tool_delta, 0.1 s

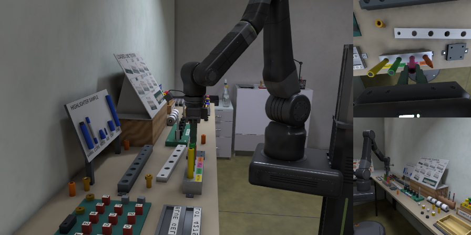R 58 304 951, -1 100 0, 12 0 99, 17. Base. Camera 437, 0 23 97, 100 0 0

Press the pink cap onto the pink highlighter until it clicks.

R500500502499500500517 B500500500
